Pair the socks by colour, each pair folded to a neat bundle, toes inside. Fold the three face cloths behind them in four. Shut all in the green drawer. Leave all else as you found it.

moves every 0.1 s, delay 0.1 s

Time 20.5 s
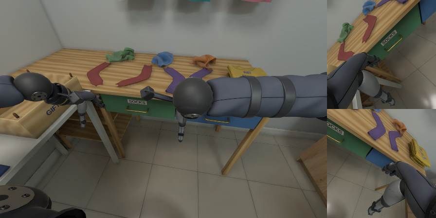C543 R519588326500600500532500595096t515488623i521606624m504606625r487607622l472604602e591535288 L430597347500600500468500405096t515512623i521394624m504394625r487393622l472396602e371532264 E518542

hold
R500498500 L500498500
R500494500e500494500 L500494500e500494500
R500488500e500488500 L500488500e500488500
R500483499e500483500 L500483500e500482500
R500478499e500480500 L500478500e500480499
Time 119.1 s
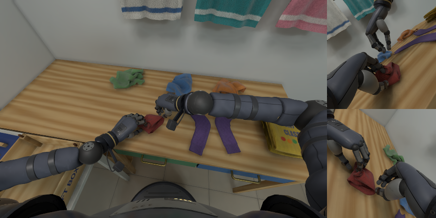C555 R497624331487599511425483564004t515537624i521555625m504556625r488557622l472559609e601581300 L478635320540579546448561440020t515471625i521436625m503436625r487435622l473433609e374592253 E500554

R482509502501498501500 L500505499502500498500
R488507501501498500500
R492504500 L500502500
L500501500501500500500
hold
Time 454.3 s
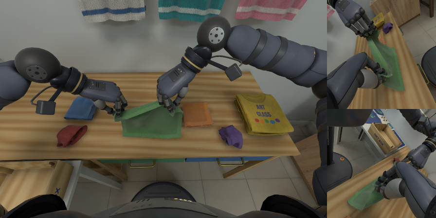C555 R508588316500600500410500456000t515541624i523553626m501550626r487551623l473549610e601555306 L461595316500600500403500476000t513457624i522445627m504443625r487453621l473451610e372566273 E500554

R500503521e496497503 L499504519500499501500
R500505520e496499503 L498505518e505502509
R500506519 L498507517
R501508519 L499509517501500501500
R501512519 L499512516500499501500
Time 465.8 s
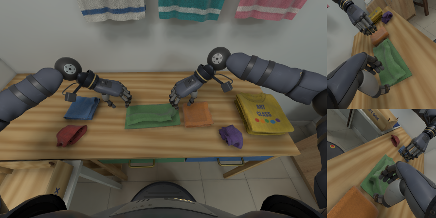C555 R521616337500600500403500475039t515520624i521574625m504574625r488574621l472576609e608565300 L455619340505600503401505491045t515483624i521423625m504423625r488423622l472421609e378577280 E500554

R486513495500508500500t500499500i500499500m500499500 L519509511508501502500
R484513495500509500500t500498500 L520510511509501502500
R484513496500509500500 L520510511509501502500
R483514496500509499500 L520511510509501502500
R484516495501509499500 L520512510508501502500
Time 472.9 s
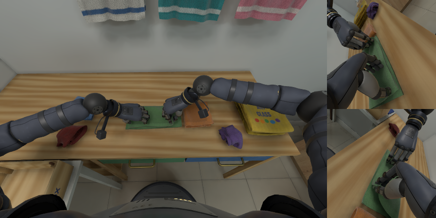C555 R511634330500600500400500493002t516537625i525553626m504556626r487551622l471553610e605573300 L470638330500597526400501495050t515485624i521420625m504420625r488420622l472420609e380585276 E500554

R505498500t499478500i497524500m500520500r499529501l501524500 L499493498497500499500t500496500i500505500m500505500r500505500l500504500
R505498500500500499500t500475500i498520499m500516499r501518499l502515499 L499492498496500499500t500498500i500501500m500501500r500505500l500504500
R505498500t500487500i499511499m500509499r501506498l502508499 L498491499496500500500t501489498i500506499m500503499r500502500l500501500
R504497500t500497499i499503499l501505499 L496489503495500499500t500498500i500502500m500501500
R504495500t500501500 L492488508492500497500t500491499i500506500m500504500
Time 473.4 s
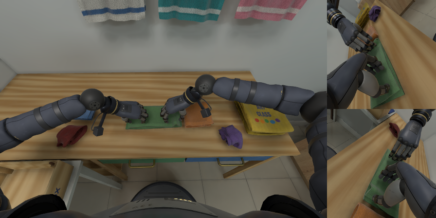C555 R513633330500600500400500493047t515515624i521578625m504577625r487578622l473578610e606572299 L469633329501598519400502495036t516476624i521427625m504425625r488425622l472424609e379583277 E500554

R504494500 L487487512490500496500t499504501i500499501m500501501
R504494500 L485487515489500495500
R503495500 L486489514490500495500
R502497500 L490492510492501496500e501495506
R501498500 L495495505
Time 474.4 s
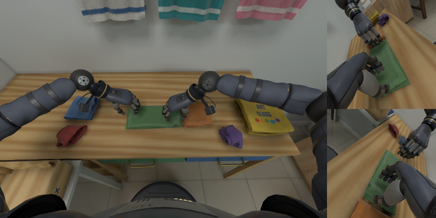C555 R516629330501600500400500493047t515515624i521578625m504578625r487579622l473581610e609570298 L462626336509600501401509494039t515480625i521426626m504426626r488425622l472423609e380579280 E500554

R517471503501503501500l500504500e514482492
R527470505500504501500l500504500
R536475507500505500500
R541482508500505500500
R543485509500505500500
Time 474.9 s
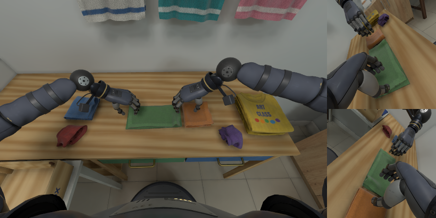C555 R531616333500600501400500501059t515509624i521584625m504584625r487585622l472587610e619562290 L462627336509600501401509494039t515480625i521426626m504426626r488425622l472423609e380580280 E500554

R544486510499505500500
R544487510499505499500
R544488509500505499500e516490478
R544490508500506500500e514490479
R545491508500507500500
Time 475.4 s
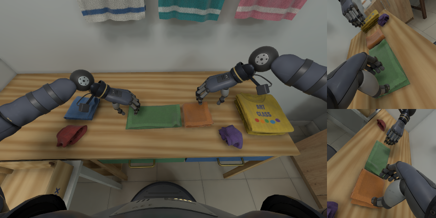C555 R554609338500600501401500510059t515509624i521584625m504584625r487585622l472587610e629558277 L462627336509600501401509494039t515480625i521426626m504426626r488425622l472423609e380580280 E500554

R545492508500507500500
R545493507500507500500
R542494507500506499500
R537494506500505499500
R529496505499504500500
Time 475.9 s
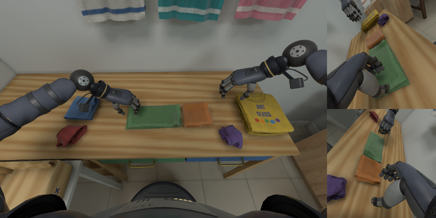C555 R577605341500600501402500522059t515509624i521584625m504584625r487585622l472587610e633557267 L462627336509600501401509494039t515480625i521426626m504426626r488425622l472423609e379580280 E500554

R520497503499504500500
R510499502
R503499501
hold
hold
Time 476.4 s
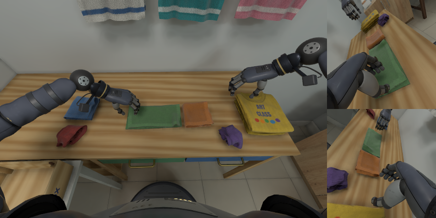C555 R582604342500600500403500525059t515509624i521584625m504584625r487585622l472587610e634556266 L462627336509600501401509494039t515480625i521426626m504426626r488425622l472423609e380580280 E500554

L498508504500501500500
L497515507
L496518509500502500500
L496516509500502500500
L497511505
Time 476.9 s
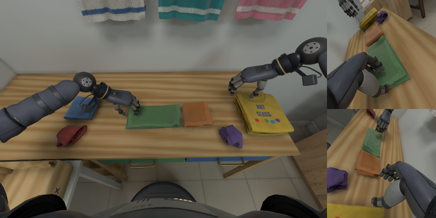C555 R582604342500600500403500525059t515509624i521584625m504584625r487585622l472587610e634556266 L461633339509600500400509497039t515480625i521426626m504426626r488425622l472423609e382583281 E500554

hold
R500500499
hold
L500500500
L500505500
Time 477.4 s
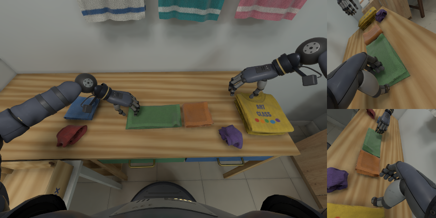C555 R582604342500600500403500525059t515509624i521584625m504584625r487585622l472587610e634556266 L461634339509600500400509497039t515480625i521426626m504426626r488425622l472423609e382583281 E500554

L500510500
L500513500
L500512500
L500508500
hold
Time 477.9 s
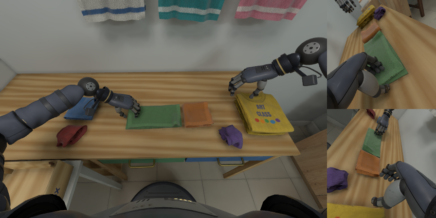C555 R582604342500600500403500525059t515509624i521584625m504584625r487585622l472587610e634556266 L461640339509600500400509497039t515480625i521426626m504426626r488425622l472423609e383585281 E500554

hold
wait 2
L500501500
L500502500
L500502500
L500502500
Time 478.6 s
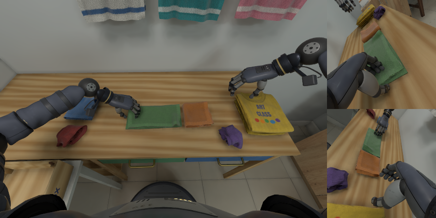C555 R582604342500600500403500525059t515509624i521584625m504584625r487585622l472587610e634556266 L461640340509600500400509497039t515480625i521426626m504426626r488425622l472423609e383585281 E500554

hold
L500502500
L500502500
L500503500m499499500
hold
hold
Lt501501500i501499499m500499500
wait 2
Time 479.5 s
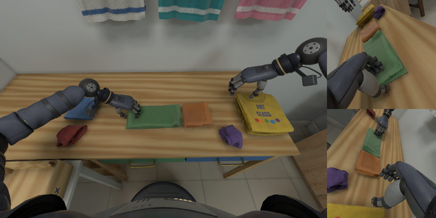C555 R582604342500600500403500525059t515509624i521584625m504584625r487585622l472587610e634556266 L461641340509600501400509497040t515480624i521426625m504426625r488425622l472423609e383586281 E500554

hold
L501503500t500495500i500503501m500504500r500506500l500506500
L502503500
L503503500i500503500m500504500r500506499l501506500
L503503500t500495500i500505500m500504500r500506499l501505500
L503503500t500496500m500504500r500506500l500505500
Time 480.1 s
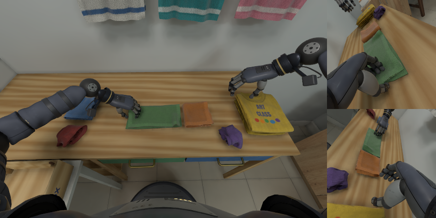C555 R582604342500600500403500525059t515509624i521584625m504584625r487585622l472587610e634556266 L462641340509600501400509497032t515476625i521430625m504430625r488433621l473431609e384586282 E500554

L504503499t500495500i500504501m500504501l500505500
L504503500t500495500i500505500m500504501r500505500l500505500
L503503500t500495500i500505500m500504500r500505500l500505500
L503503500t500495500i500505500m500505500r500505500l500505500
L503504500t500494500i500505500m500504500r500505500l500505500
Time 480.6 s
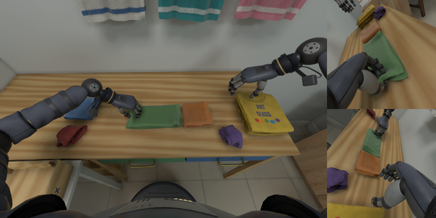C555 R582604342500600500403500525059t515509624i521584625m504584625r487585622l472587610e634556266 L464641340509600501400509497018t515470625i521437625m504437625r488441622l472439609e384586282 E500554

L503504500t500494500i500505500m500504501r500506500l500505500
L503504500t500493499i500505500m500504500r500505500l500505500
L502504499t500492499i500505500m500504500r500506500l500505500
L501504499t500492499i500505500m500504500r500506500l500505500
Lt500497499i500506500m500504500r500506500l500505500
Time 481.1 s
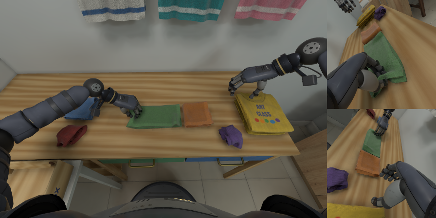C555 R582604342500600500403500525059t515509624i521584625m504584625r487585622l472587610e634556266 L465640340509600501400509497008t515466626i521444626m504443625r487449622l472447609e385587283 E500554

Li500501500m500505500l500504500
L500505499m500505500
L499504500m500505500
Lt500495499i500502500m500501500r500500499
Lt501484495i499508497m500503497
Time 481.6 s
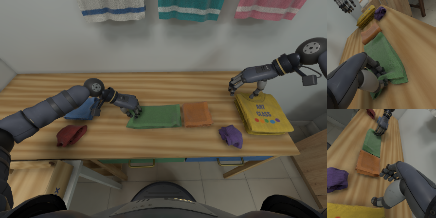C555 R582604342500600500403500525059t515509624i521584625m504584625r487585622l472587610e634556266 L465640340509600501400509497006t515467625i521446626m504447626r487453622l472451609e385587283 E500554

Lt503473490i499514494m500506496
Lt504467485i498517492m500509495
Lm501508496
Lt504470486
hold
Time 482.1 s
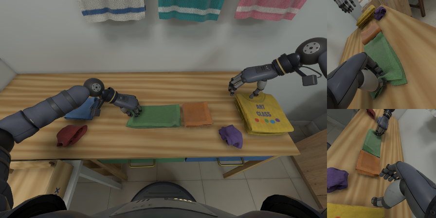C555 R582604342500600500403500525059t515509624i521584625m504584625r487585622l472587610e634556266 L465640340509600501400509497001t513463624i516447625m504447625r487453621l472451609e385587283 E500554

L500500501500500500500
L501499500500500502500
L501498500500500504500
L503494499499500505500
L505488499499500506500
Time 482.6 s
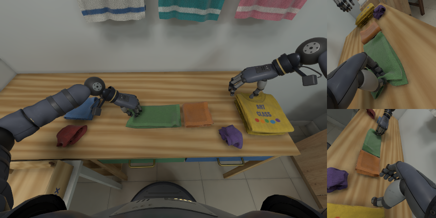C555 R582604342500600500403500525059t515509624i521584625m504584625r487585622l472587610e634556266 L466639340505600500400505497001t513463624i517447625m504447625r487453621l472451609e386586285 E500554

L506486500500500507500
L504487500500500507500
L503489500500500505500
R500500500 L503492500500500503500
L502496500
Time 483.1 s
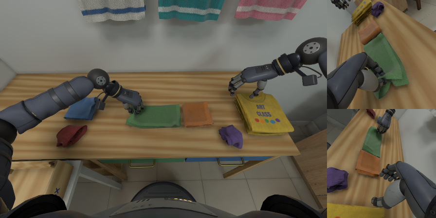C555 R582604342500600500403500525059t515509624i521584625m504584625r487585622l472587610e634556266 L468633340495600500400495497001t514463624i517447625m504447625r487453621l472451609e388582289 E500554

hold
hold
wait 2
L499503500500500499500
L498506500500500498500
L496509500500500496500
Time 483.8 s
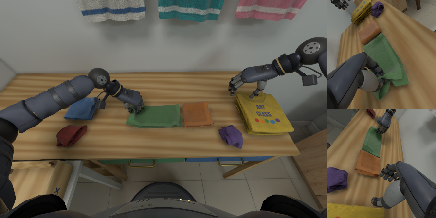C555 R582604342500600500403500525059t515509624i521584625m504584625r487585622l472587610e634556266 L468634340496600500400496497001t514463624i517447625m504447625r487453621l472451609e388583288 E500554

L495511500500500494500
L496511500500500494500
L497510500500500495500
L497508500500500496500
L498506500500500497500
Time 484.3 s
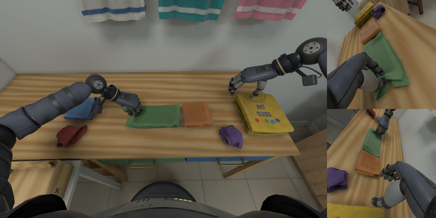C555 R582604342500600500403500525059t515509624i521584625m504584625r487585622l472587610e634556266 L466639340505600500400505497001t513463624i517447625m504447625r487453621l472451609e386586285 E500554

hold
hold
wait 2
L499501500t504475489i503514494m500505497r500497501l500497501
L497500500t503493497i503500499m500493500r499488502l498488502
L496500499t501515500i503479501m500484500r499471502l499476501
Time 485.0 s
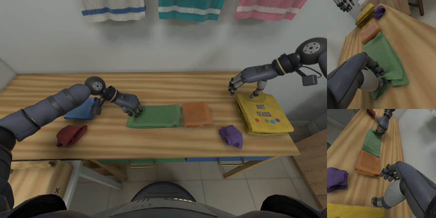C555 R582604342500600500403500525059t515509624i521584625m504584625r487585622l472587610e634556266 L465639340506600500400506497002t515462624i520445625m504445625r487448622l471447610e386586284 E500554

L496500499t500524501i501475501m500480501r499470501l501473499
L497500500t500526501i501478500r501481499
L497500500t500513500i500490499m500489500r501494498
L497500500t500503500i500498499l501496499
L496500500m500496500
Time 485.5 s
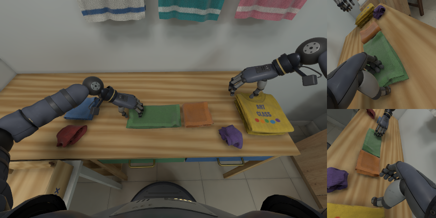C555 R582604342500600500403500525059t515509624i521584625m504584625r487585622l472587610e634556266 L464639340507600500400506497051t515487624i521420625m504422625r487421622l472419609e385586283 E500554

L496500500t500499500l500499500
L496500499
L497500499
L497500500
L497500500
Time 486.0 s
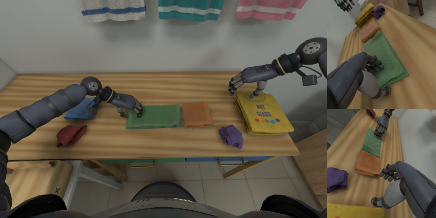C555 R582604342500600500403500525059t515509624i521584625m504584625r487585622l472587610e634556266 L462639340506600500400506497050t515486624i521421625m504421625r487421622l472418609e384586282 E500554

L496500500
L497500500
L497500500
L498500500
L498500500
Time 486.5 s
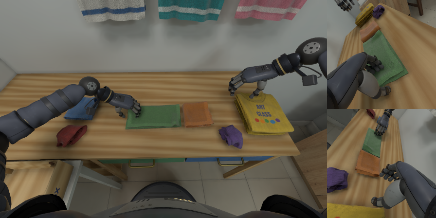C555 R582604342500600500403500525059t515509624i521584625m504584625r487585622l472587610e634556266 L460640340506600500400506497050t515486624i521421625m504421625r487421622l472418609e383585282 E500554

hold
hold
hold
L501497500
L503495500
L504495500
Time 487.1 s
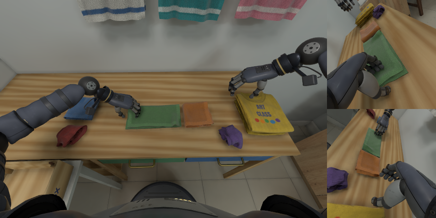C555 R582604342500600500403500525059t515509624i521584625m504584625r487585622l472587610e634556266 L460639340506600500400506497050t515486624i521421625m504421625r487421622l472418609e383585282 E500554

L505497500
L506499500
L506500500
hold
L501500500
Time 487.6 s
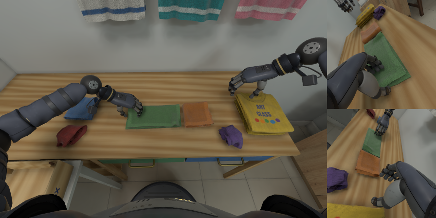C555 R582604342500600500403500525059t515509624i521584625m504584625r487585622l472587610e634556266 L463638340506600500400506497050t515486624i521421625m504421625r487421622l472418609e384585283 E500554

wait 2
L500504500
L500508500501500499500
L500506499
L499502500500500500500
hold
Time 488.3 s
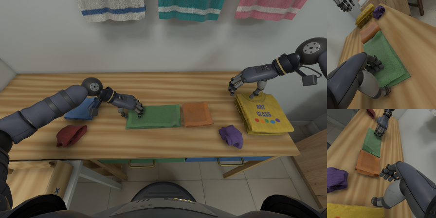C555 R582604342500600500403500525059t515509624i521584625m504584625r487585622l472587610e634556266 L463640340507600501400507497050t515486624i521421625m504421625r487421622l472418609e385586282 E500554

L500500500
hold
L500501500
L500503500
hold
L500503500
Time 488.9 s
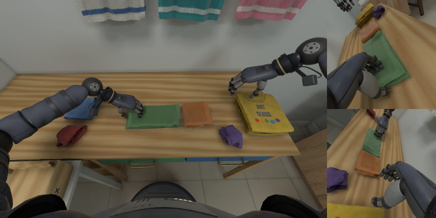C555 R582604342500600500403500525059t515509624i521584625m504584625r487585622l472587610e634556266 L463640340507600500400507497050t515486624i521421625m504421625r487421622l472418609e385587282 E500554

hold
L500503500
hold
L500504500
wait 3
Lt500495500i500505500m500505500r500505500l500505500
L502504500
L503504500m500505500r500505500l500504500
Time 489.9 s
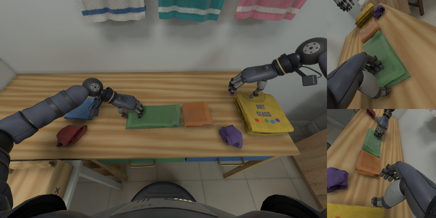C555 R582604342500600500403500525059t515509624i521584625m504584625r487585622l472587610e634556266 L464641340507600501400507497045t515484624i521424625m504424625r487424622l472422609e385587283 E500554

L503504500t500495500i500505500m500505500r500505500l500505500
L503504500i500504500m500505500r500506500
L503504500t500496500i500504500m500505500r500506500l500505500
L503504500t500495500i500504500m500504500r500506500l500505500
L503504499t500495500i500504500m500504500r500506500l500505500
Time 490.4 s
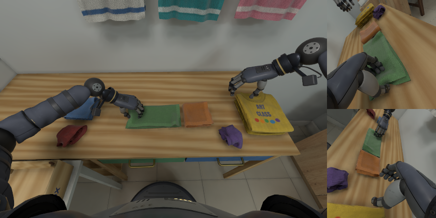C555 R582604342500600500403500525059t515509624i521584625m504584625r487585622l472587610e634556266 L465641340507600501400507497034t515479625i521430625m504430625r487432622l472429609e386587284 E500554

L503504500t500495500i500504501m500504501r500506500l500505500
L503504500t500495500i500503501m500504501r500506500l500505500
L503505500t500495500i500504501m500504501r500506500l500506500
L503505500t500494500i500505500m500505500r500506500l500506500
L502505500t500494500i500506500m500505500r500506500l500506500
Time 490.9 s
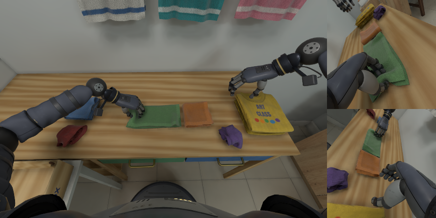C555 R582604342500600500403500525059t515509624i521584625m504584625r487585622l472587610e634556266 L467641340508600501400508497019t515472625i521438626m504438625r487442622l472438609e387588284 E500554

L502505500t500494500i500506500m500504501r500506499l501506500
L502505500t500494500i500505500m500504501r500506499l501506500
L502506499t500493499i500506499m500505500r500506500l500506500
L502506499t500492499i500507500m500505500r500505500l500506500
Lt500497499i500501500m500505500r501504500l500506500
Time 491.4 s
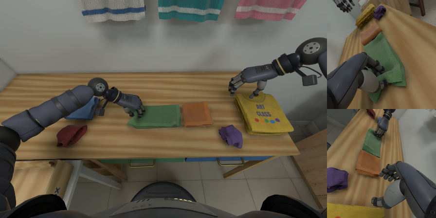C555 R582604342500600500403500525059t515509624i521584625m504584625r487585622l472587610e634556266 L469640340508600501400508497009t515469626i521445626m504444625r487450622l472447610e388588285 E500554

L500506499i500500499m500505500
Lm500506500
L499506500t500492498i500502499m500502499
Lt501481495i499512497m500504497
Lt503471490i498518495m500506496
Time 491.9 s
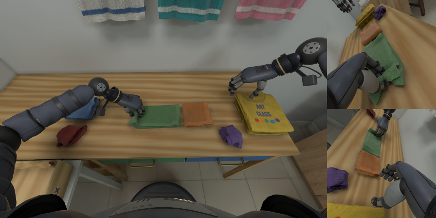C555 R582604342500600500403500525059t515509624i521584625m504584625r487585622l472587610e634556266 L469640340508600501400508497008t515469625i521447626m504447626r488452622l472452610e388588285 E500554

Lt504465485i498521491m500509495
Lt504465485
hold
L500501501500500500500
L500499501500500501500
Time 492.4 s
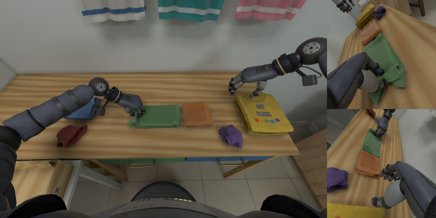C555 R582604342500600500403500525059t515509624i521584625m504584625r487585622l472587610e634556266 L469640340508600501400508497005t514468625i520448626m503447625r488452622l472452610e388588285 E500554

L501498500499500504500
L503493499499500506500i499520491
L505487499500500507500
L506484500500500508500
L507485500499500508500
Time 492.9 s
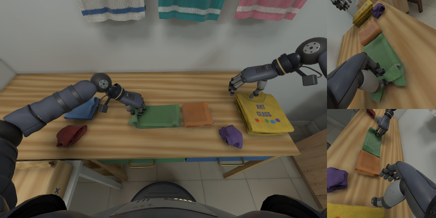C555 R582604342500600500403500525059t515509624i521584625m504584625r487585622l472587610e634556266 L471635340497600500400497497005t515468625i522449626m503447625r488452622l472452610e390585289 E500554

L509487500499500508500
L510489500499500508500
L511490500500500508500
L511490500500500508500
L510491500500500508500
